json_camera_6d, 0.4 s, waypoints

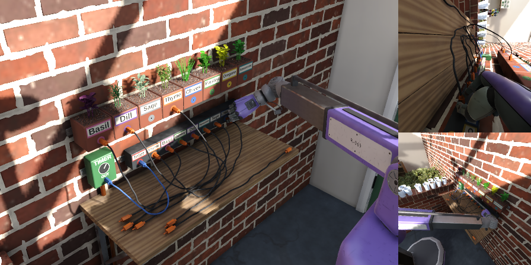R 131 -55 1591, -58 32 75, -63 40 -66, 0, tips 17 37 122, 16 64 122, 7 33 70, -8 29 64, -17 31 57. Base. Camera 878, 0 -85 -53
{"arm": {"position": [0.131, -0.055, 1.591], "rotation": [0.516, 0.856, 0.032, -0.628, 0.404, -0.665], "gripper": 0.000, "thumb": [0.017, 0.037, 0.122], "index": [0.016, 0.064, 0.122], "middle": [0.007, 0.033, 0.070], "ring": [-0.008, 0.029, 0.064], "little": [-0.017, 0.031, 0.057]}, "base": [0.000, 0.000, 0.000]}

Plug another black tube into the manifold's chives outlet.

{"arm": {"position": [0.130, -0.055, 1.592], "rotation": [0.516, 0.856, 0.034, -0.628, 0.405, -0.665], "gripper": 0.007, "thumb": [0.016, 0.028, 0.122], "index": [0.014, 0.069, 0.123], "middle": [0.007, 0.035, 0.076], "ring": [-0.008, 0.029, 0.068], "little": [-0.017, 0.031, 0.065]}, "base": [0.000, 0.000, 0.000]}
